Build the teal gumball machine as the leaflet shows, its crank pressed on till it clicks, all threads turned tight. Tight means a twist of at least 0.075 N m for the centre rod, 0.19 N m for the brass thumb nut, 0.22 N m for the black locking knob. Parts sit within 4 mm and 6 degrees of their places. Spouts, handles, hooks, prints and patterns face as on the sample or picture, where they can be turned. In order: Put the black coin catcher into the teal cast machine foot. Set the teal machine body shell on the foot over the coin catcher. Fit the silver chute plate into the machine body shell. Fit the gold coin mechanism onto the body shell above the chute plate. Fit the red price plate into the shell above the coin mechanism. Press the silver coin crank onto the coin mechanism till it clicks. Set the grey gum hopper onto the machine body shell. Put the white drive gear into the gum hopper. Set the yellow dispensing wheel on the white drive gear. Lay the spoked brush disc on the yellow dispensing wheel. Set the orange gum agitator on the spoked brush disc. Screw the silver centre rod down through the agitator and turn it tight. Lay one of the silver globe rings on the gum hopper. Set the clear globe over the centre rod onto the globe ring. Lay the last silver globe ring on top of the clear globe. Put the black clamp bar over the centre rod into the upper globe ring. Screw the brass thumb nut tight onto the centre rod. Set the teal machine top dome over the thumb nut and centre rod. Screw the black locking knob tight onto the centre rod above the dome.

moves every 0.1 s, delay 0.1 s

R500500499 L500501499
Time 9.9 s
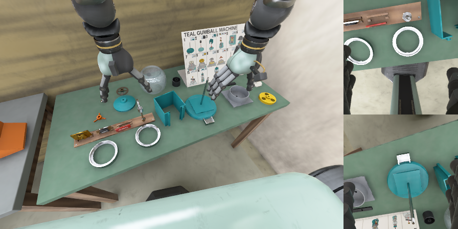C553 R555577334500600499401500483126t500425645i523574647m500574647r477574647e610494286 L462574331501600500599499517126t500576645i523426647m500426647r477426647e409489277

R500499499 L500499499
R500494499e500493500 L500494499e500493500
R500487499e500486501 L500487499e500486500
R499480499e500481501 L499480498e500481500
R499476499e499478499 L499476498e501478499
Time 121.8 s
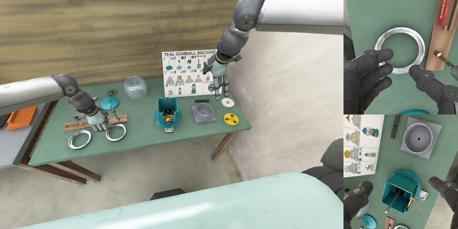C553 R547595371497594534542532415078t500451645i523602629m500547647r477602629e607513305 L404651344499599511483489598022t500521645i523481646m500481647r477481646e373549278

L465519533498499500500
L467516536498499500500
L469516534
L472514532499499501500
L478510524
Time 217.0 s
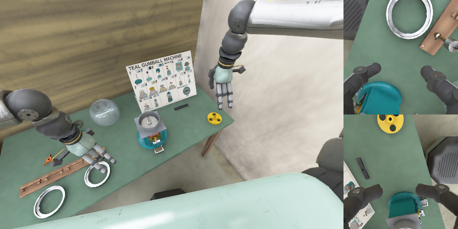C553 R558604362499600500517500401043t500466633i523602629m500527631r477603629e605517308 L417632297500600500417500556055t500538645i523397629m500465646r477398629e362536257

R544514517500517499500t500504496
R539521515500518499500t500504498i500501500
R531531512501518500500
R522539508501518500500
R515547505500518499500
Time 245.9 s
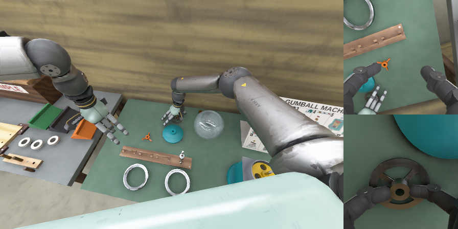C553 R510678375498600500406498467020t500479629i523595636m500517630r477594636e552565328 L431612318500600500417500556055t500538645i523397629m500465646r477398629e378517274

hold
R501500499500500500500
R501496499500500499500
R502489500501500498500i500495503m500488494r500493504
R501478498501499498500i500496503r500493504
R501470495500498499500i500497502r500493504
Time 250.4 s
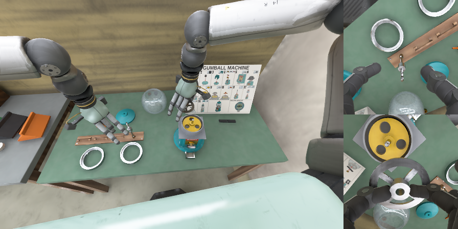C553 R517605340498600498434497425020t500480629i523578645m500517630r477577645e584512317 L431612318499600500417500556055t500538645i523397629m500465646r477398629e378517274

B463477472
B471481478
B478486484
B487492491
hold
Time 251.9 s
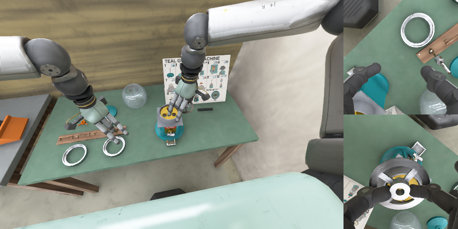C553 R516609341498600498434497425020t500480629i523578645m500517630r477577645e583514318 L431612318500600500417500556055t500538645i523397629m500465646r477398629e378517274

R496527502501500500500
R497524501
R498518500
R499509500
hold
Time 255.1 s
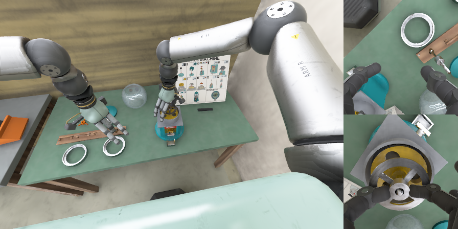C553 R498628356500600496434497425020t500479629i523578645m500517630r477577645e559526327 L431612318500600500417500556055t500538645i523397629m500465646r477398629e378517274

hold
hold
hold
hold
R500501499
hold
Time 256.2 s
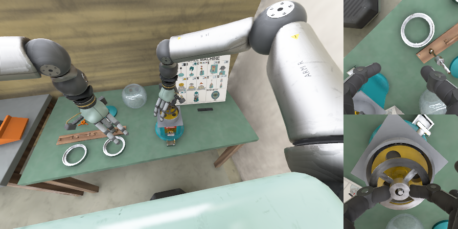C553 R498628356499600496434497425020t500479629i523578645m500517630r477577645e559527327 L431612318500600500417500556055t500538645i523397629m500465646r477398629e378517274

R502500498
R502500497
hold
R500501497
R500501497
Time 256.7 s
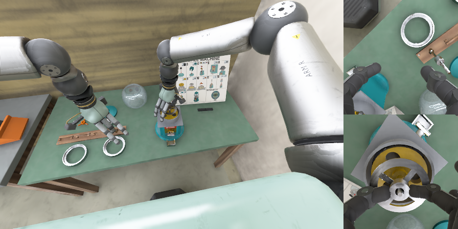C553 R499628355500600496433497425020t500479629i523578645m500517630r477577645e559527327 L431612318500600500417500556055t500538645i523397629m500465646r477398629e378517274

R499500497
R498500497
R498501498
R498501499
R499501500
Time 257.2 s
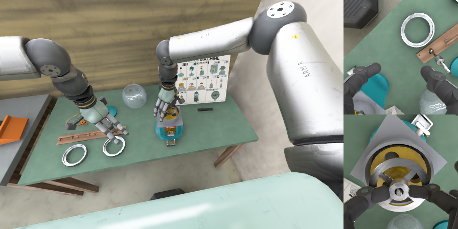C553 R498628355500600496433497425020t500479629i523578645m500516630r477577645e558527327 L431612318500600500417500556055t500538645i523397629m500465646r477398629e378517274

R500501500t500508497m500488494
R501500500
R502500500
R502500499
R501500498
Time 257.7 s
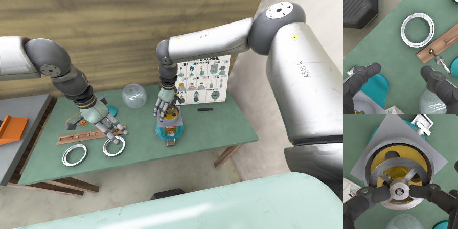C553 R498628356500600496434497425020t500479629i523578645m500517630r477577645e558527327 L431612318500600500417500556055t500538645i523397629m500465646r477398629e378517274

hold
hold
hold
R501501498
hold
hold
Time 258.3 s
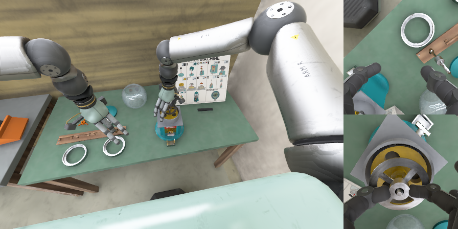C553 R498628355500600496434497425020t500479629i523578645m500517630r477577645e559527327 L431612318500600500417500556055t500538645i523397629m500465646r477398629e378517274

hold
R500509499
R500517499
R500517500
R501512499
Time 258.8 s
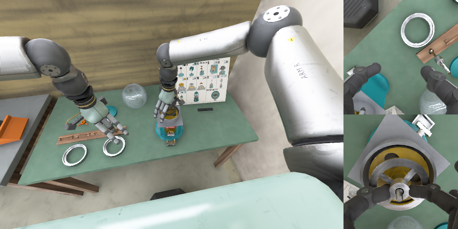C553 R498633356500600496434497425020t500479629i523578645m500517630r477577645e558530328 L431612318500600500417500556055t500538645i523397629m500465646r477398629e378517274

R501506499
hold
R500502499
hold
R501500499
hold
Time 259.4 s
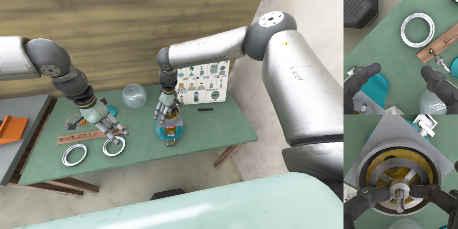C553 R498635356500600496434497425020t500479629i523578645m500517630r477577645e558531328 L431612318500600500417500556055t500538645i523397629m500465646r477398629e378517274

hold
R500501499
Rt500506497m500490495
R500502499t500503499m500495498
Rt500499500m500500501
R501502499m500501500
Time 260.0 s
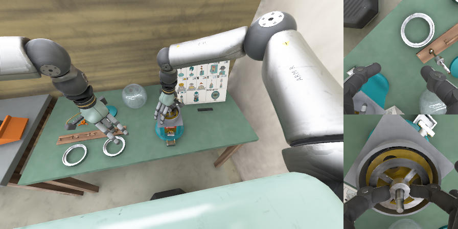C553 R498635356500600496434497425021t500479629i523578645m500517630r477577645e558531328 L431612318500600500417500556055t500538645i523397629m500465646r477398629e378517274

Rt500499500
Rt500499500m500501499
Rt500497501i500503499m500503500r500503499
Rt500493501i500508496m500507500r500508496
Rt500491501i500513493m500508500r500513493
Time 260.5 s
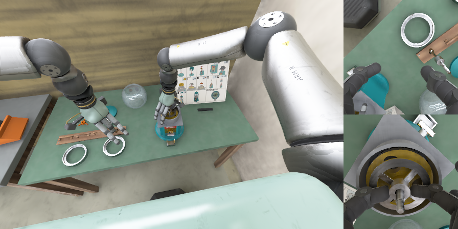C553 R498635356500600496434497425026t500477629i523581643m500520630r477580644e558531328 L431612318500600500417500556055t500538645i523397629m500465646r477398629e378517274

Rt500491501i500514492m500508500r500514492
Rt500492501i500513491m500507501r500512492
Rt500493501i500511492r500510493
Ri500508493m500506502r500508494
R500500499i500506495
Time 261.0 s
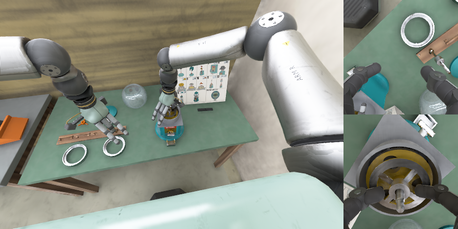C553 R498635356500600496434497425038t500470628i523599632m500525629r477597633e558531328 L431612318500600500417500556055t500538645i523397629m500465646r477398629e378517274

R500497499t500497502r500505497
R500490499t500500502
R501482499t500502500m500501500
R501473499t500506498i500497503m500495497r500497503
R501466499t500498500i500501500m500499500r500501499
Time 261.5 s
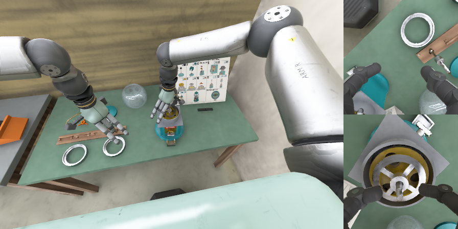C553 R498627356500600496434497425043t500469629i523602629m500529630r477602630e559526327 L431612318500600500417500556055t500538645i523397629m500465646r477398629e378517274

R500470499t500501500m500497500r500501499
R500478500i500501499m500501501
R500488500t500505499i500499501m500495499r500501499
R501496499t500502500i500501499m500499500r500502498
Rt500502500m500498500
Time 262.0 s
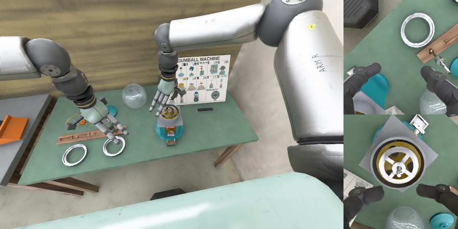C553 R498616356500600496434497425036t500471629i523601631m500526630r477600632e560521325 L431612318500600500417500556055t500538645i523397629m500465646r477398629e378517274

Rt500504499i500499500m500495498r500501499
Rt500501500i500502498m500500501r500504497 Lt500499500m500501500
R507500501500497500500i500503497m500501501 L501500501500498500500t500495500m500504500
R515499504500494500500i500504496r500503497 L501500503500494500500m500505500
R526499508501490500500i500504496e517492496 L502501506500490500500t500495500m500505500
R535499510501487500500 L503501508500487500500t500495500m500505500e507496506
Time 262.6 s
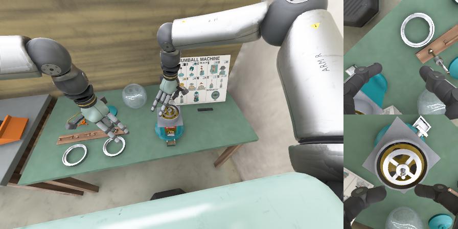C553 R503616357500600496438497421035t500473629i523599632m500525631r477602629e564519324 L431612319500600500414500551049t500534645i523397629m500468646r477398629e379517275

R543498512501484500500 L503500510500485500500t500493498i500501501m500510498r500501501e510491506
R546498513501483500500 L503500511500484500500t500499500i500501500m500501500r500499500e510493507
R547498514501483500500 L503501511500483500500t500497500m500503500
R546498513501483500500 L503501510501483500500t500500501i500499499m500497501
R547498513501482500500 L502501511501482500500i500496496
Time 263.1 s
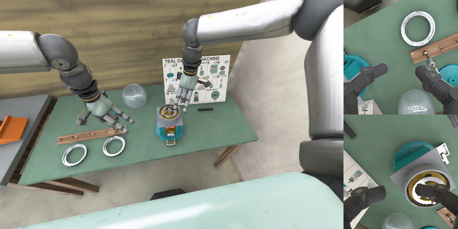C553 R526615364500600497465498406035t500472629i523599632m500526631r477603629e580516320 L433612326500600500403500523039t500530645i523401632m500474646r477397629e383516278

R547498513501482500500e528504492 L503500511500483500500i500496496
R546497513501483500500 L503500511500483500500i500496496
R546498513501483500500 L503500511500483500500i500498498
R542498512502484499500e519503493 L503500511500483500500
R540498511501485499500e518507494 L502501511501483500500
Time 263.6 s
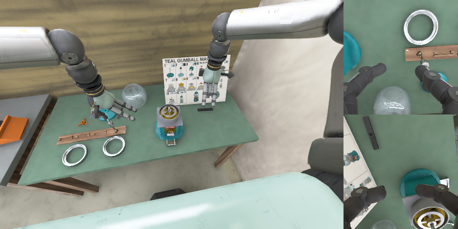C553 R552613372500600499498499400035t500472629i523599632m500526631r477603629e594517315 L434612332500600500401500490040t500530645i523401632m500472646r477398630e386517283

R531499509501488500500e511504496 L502501511501483500500
R522499506501492500500 L502501511500483500500
R511499503501496499500 L503500511500483500500
R503500500500498499500 L503500511500482500500e511496507
L502501510500484500500e513491506
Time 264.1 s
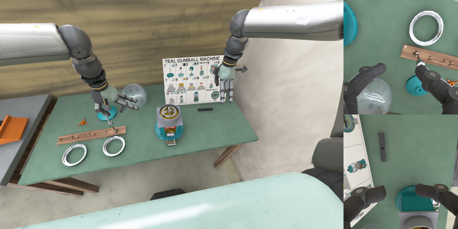C553 R564613375500600500515500401035t500472629i523599632m500526631r477603629e597518313 L435612339500600500409500458040t500530645i523401632m500472646r477398630e390518286

R500500498500500500500 L501500510501485500500e510494505
L502500507501489500500
L501500505500492500500
L500501502500496500500
hold
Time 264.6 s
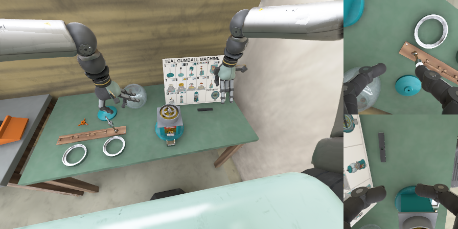C553 R564613375500600500515500401035t500472629i523599632m500526631r477603629e598518313 L436612344500600500421500439040t500530645i523401632m500472646r477398630e393517288

hold
hold
hold
L500500499 B502501502
B508504509
B517510520
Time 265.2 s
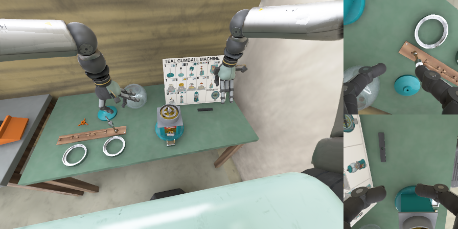C553 R564613375500600500515500401035t500472629i523599632m500526631r477603629e596518315 L436612344500600500421500439040t500530645i523401632m500472646r477398630e392517289

B527516532
B536520541
B541523548
B544526552
B545527553
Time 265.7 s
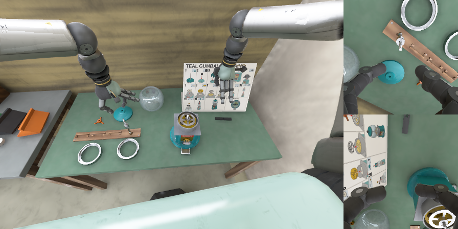C553 R564613375500600500515500401035t500472629i523599632m500526631r477603629e593518317 L436612344500600500421500439040t500530645i523401632m500472646r477398630e390517288

B543526552
B539524548
B533519540
B526515531
R502500498 B516509520
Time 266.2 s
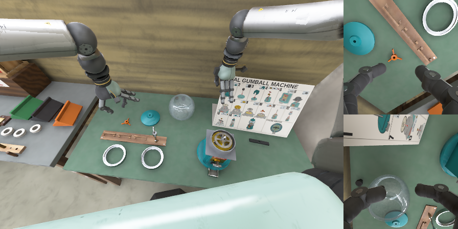C553 R564613375500600500515500401035t500472629i523599632m500526631r477603629e597517314 L437612343500600500421500439040t500530645i523401632m500472646r477398630e392516287

B507504508
hold
hold
hold
hold
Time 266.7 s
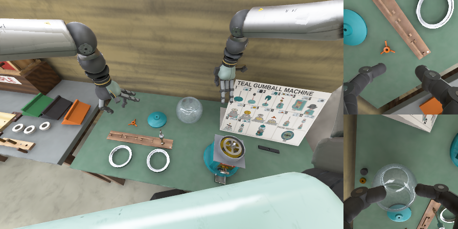C553 R564613375500600500515500401035t500472629i523599632m500526631r477603629e597518314 L436612344500600500421500439040t500530645i523401632m500472646r477398630e393517288

hold
hold
hold
L501505501500497500500
L501510503500493500500
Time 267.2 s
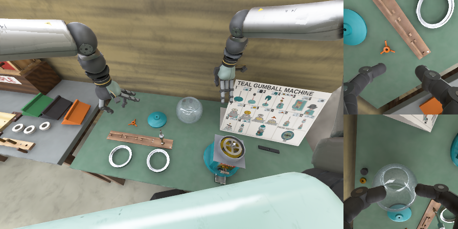C553 R564613375500600500515500401035t500472629i523599632m500526631r477603629e597518313 L436612344500600500421500438040t500530645i523401632m500472646r477398630e393517289

L501517506500490500500
L501521508500487500500
L502524510500484500500
L503526510501483500500
L503527510501482500500
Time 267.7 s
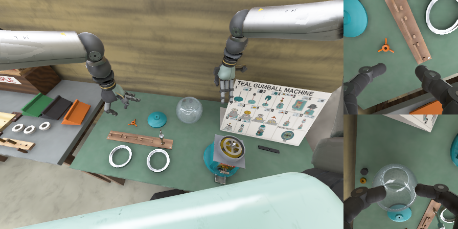C553 R564613375500600500515500401035t500472629i523599632m500526631r477603629e597518313 L437623349500600499438499421040t500530645i523401632m500472646r477398630e396526294

L502526511501483500500
L502527511500483500500
L502526510500483500500e511517510
L503526510501482500500
L503526511501483500500
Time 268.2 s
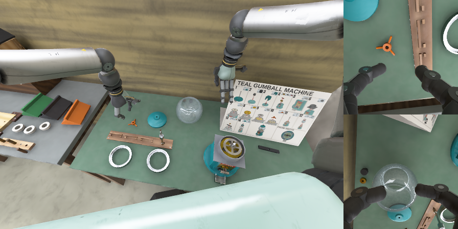C553 R564613375500600500515500401035t500472629i523599632m500526631r477603629e597518313 L438638355500600499468499405040t500530645i523401632m500472646r477398630e402536299

L502527511501483500500
L502527511501482500500
L503527510500483500500
L503526511500483500500
L502526511501483500500
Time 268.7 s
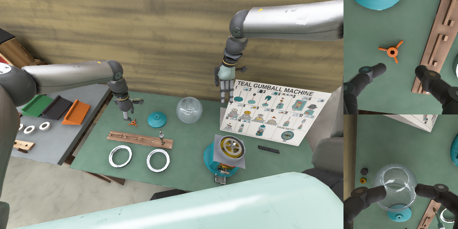C553 R564613375500600500515500401035t500472629i523599632m500526631r477603629e597518313 L440653361500600499501499400040t500530645i523401632m500472646r477398630e409549304

L502526510501483500500
L502524509501484500500
L502521509501486500500
L502516507501490500500
L501511504500493500500
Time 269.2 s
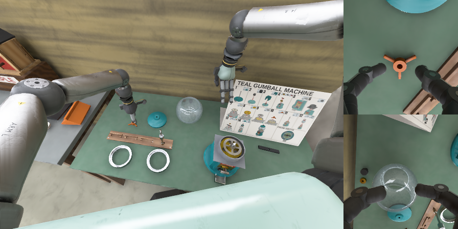C553 R564613375500600500515500401035t500472629i523599632m500526631r477603629e597518313 L441665367500600500530500405040t500530645i523401632m500472646r477398630e417560306

L500505501500496500500
hold
hold
hold
L500501499
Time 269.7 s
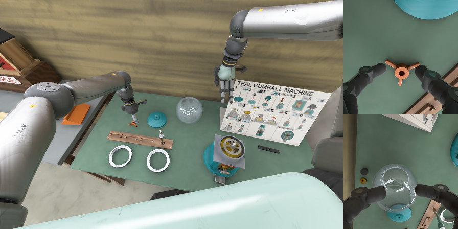C553 R564613375500600500515500401035t500472629i523599632m500526631r477603629e597518313 L441667368500600500535500406040t500530645i523401632m500472646r477398630e419561306

L497502497500501500500
L492503495500502500500e493497497
L488507493501503500500e488498496
L486512492501503500500
L489515493500502500500
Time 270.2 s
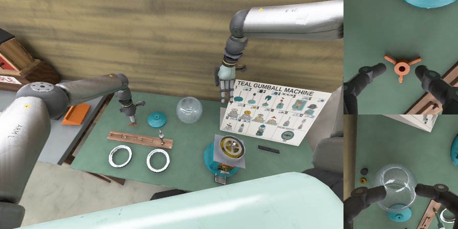C553 R564613375500600500515500401035t500472629i523599632m500526631r477603629e597518313 L436670365500600501532501405040t500530645i523401632m500472646r477398630e414561305

L496514497
L499510499
L500504499
L500501499
hold
hold
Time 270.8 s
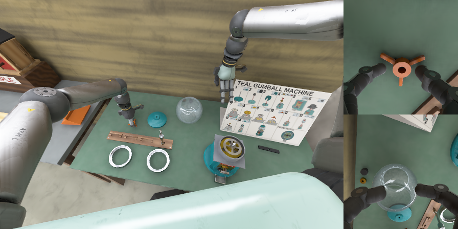C553 R564613375500600500515500401035t500472629i523599632m500526631r477603629e597518313 L435675365500600500531500405040t500530645i523401632m500472646r477398630e415564304

L500501499
L500503499
L501504498
L501504498
L500500499
Lt500501500
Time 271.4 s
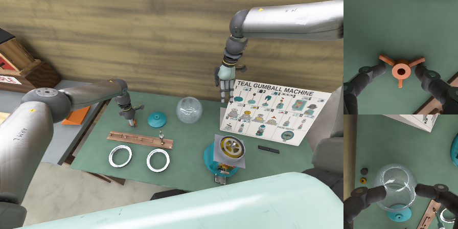C553 R564613375500600500515500401035t500472629i523599632m500526631r477603629e597518313 L435675365500600500531500405040t500529645i523401632m500472646r477398630e415565304

hold
hold
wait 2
Lt500497500i500496497m500502500r500499499
Lt500494500m500505500
hold
